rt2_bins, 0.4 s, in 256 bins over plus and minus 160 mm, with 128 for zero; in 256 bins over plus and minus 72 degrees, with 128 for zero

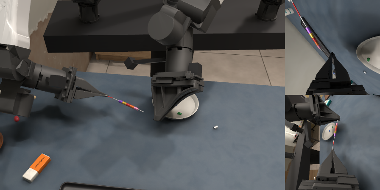R 442 -228 71, -15 86 -49, 64 -29 -71, 0. L 505 -103 62, 76 -8 -64, -52 52 -68, 5. Camera 913 -154 525, -72 3 -70, 3 100 1

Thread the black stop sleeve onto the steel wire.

0 128 128 128 128 128 128 255 125 116 138 113 123 142 255
